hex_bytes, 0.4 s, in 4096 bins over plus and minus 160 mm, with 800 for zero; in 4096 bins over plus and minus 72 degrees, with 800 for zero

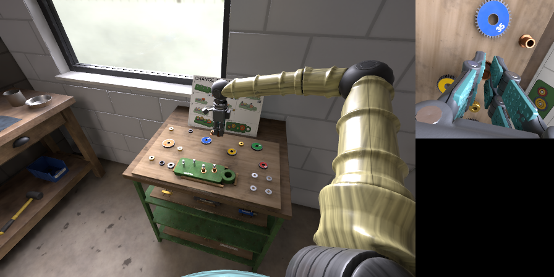R 58 583 756, 0 100 1, 27 -1 96, 11. Base. Head -29 40. Camera 675, 0 64 77, 100 0 0

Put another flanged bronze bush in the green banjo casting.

8FC4C9684800800800FFF800800800800800
